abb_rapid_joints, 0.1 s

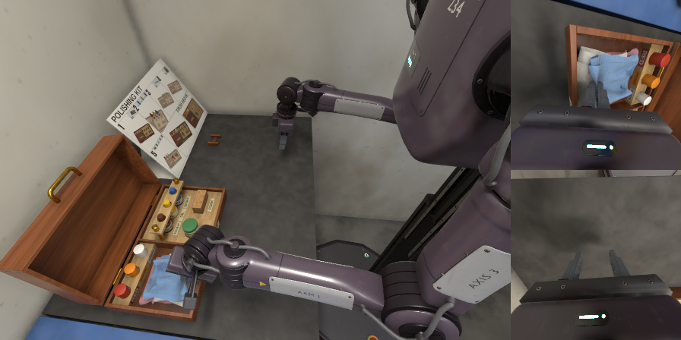R joints -16 -4 10 110 1 -89 -21, 383 -274 889, 9 1 -100, -16 99 -1, 50. L joints 4 12 -6 84 -12 -61 -65, 554 255 862, 42 5 -91, 90 8 42, 3. Torso joints 886. Base. Camera 301 431 1508, 18 -65 -74, -98 -21 -5
T_ROB_R: MoveAbsJ [-15.5,-4.3,10.3,110.0,0.7,-89.1,-20.9], vmax, fine, tool0;
T_ROB_R: g_MoveTo 50.0;
T_ROB_L: MoveAbsJ [3.7,11.9,-6.1,84.3,-12.2,-61.5,-64.6], vmax, fine, tool0;
T_ROB_L: g_MoveTo 2.5;
Set_torso [886.2];
Set_base [0.0,0.0,0.0];

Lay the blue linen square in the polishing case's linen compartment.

T_ROB_L: MoveAbsJ [3.8,12.1,-6.7,84.3,-11.5,-61.8,-64.4], vmax, fine, tool0;
T_ROB_L: g_MoveTo 13.5;
Set_base [0.1,0.0,0.0];
